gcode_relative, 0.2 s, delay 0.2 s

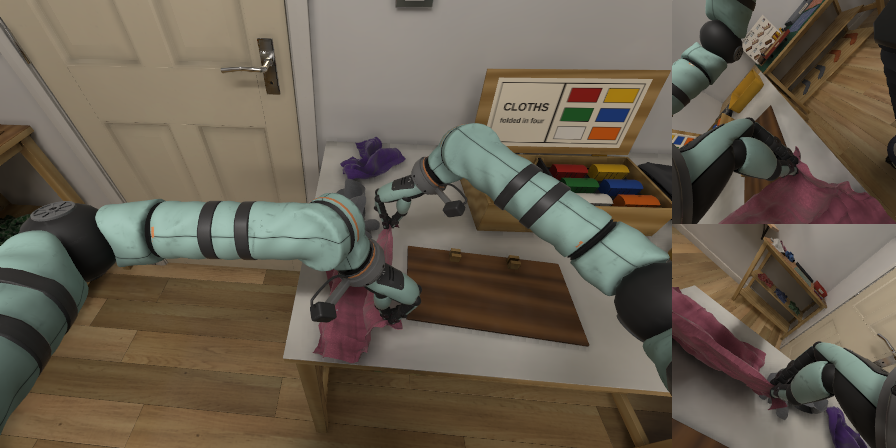R 585 -53 118, 0 0 -100, 23 97 0, 0, tips 12 34 105, 18 42 106, 2 40 105. L 391 -52 116, 0 1 -100, -4 100 1, 0, tips 11 -33 105, 18 -40 105, 4 -41 106. Base. Head 5 38. Camera 160 7 564, 68 7 -73, 9 -100 -1

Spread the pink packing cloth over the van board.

T1 G91 G1 X0.0 Y-13.8 Z-17.0
T2 G91 G1 X-0.4 Y-13.2 Z-17.3
